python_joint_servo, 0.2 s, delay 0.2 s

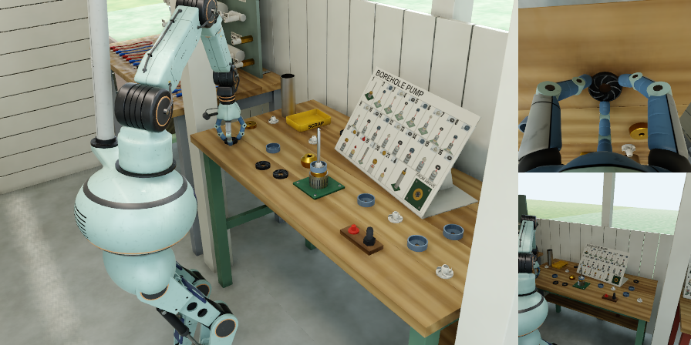R joints -39 49 94 -9 31 -11, 388 342 15, 0 0 -100, 54 84 0, 45, tips 0 -30 146, 27 16 146, -27 16 146. Torso joints 274. Base. Camera -421 -1302 880, 43 76 -49, 86 -52 -6
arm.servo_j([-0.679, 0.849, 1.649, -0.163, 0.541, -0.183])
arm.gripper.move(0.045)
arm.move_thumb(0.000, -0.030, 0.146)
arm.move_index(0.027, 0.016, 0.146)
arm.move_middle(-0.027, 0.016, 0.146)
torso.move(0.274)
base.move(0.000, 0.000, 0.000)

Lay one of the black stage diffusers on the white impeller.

arm.servo_j([-0.651, 0.758, 1.711, -0.150, 0.565, -0.225])
arm.gripper.move(0.031)
arm.move_thumb(0.000, -0.021, 0.143)
arm.move_index(0.015, 0.009, 0.142)
arm.move_middle(-0.015, 0.009, 0.142)
